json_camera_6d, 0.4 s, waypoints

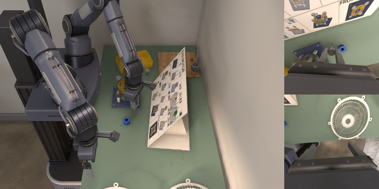R -168 219 936, 0 69 73, 0 73 -69, 110. L -35 44 1324, 0 69 72, -42 66 -62, 24. Base. Camera 1086, 0 -69 -73
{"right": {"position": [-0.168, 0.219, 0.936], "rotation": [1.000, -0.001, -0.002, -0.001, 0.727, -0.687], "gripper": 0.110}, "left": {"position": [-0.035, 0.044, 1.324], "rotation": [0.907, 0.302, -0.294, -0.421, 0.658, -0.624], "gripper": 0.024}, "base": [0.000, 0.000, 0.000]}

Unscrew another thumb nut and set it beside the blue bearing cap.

{"right": {"position": [-0.168, 0.219, 0.936], "rotation": [1.000, -0.001, -0.002, -0.001, 0.726, -0.687], "gripper": 0.110}, "left": {"position": [-0.021, 0.084, 1.347], "rotation": [0.522, 0.615, -0.591, -0.853, 0.380, -0.358], "gripper": 0.000}, "base": [0.000, 0.000, 0.000]}
